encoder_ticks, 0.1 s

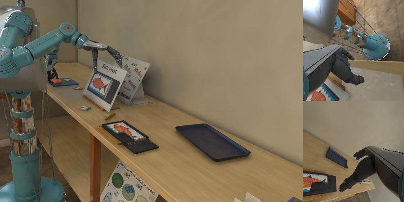R joints -21 61 39 134 36 -71 35, 410 -477 334, 36 -23 -91, 89 -21 40, 96, tips 15 -12 123, 21 106 124, 4 106 125. L joints -41 60 8 141 68 -69 -91, 183 282 93, 33 8 -94, 46 85 24, 45, tips 15 -6 124, 15 -88 126, 7 -44 74. Torso joints 438. Base. Camera 183 -1712 572, 32 90 -29, 95 -32 7
1809,2746,2488,3574,2456,1242,2451,96,15,-12,123,21,106,124,4,106,125,1576,2726,2139,3654,2821,1259,1013,45,15,-6,124,15,-88,126,7,-44,74,438,0,0,2048

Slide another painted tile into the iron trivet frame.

1806,2742,2492,3566,2460,1249,2443,96,15,-12,123,21,106,124,4,106,125,1588,2726,2128,3658,2814,1255,1024,45,15,-6,124,15,-88,126,7,-43,73,438,-11,24,2068
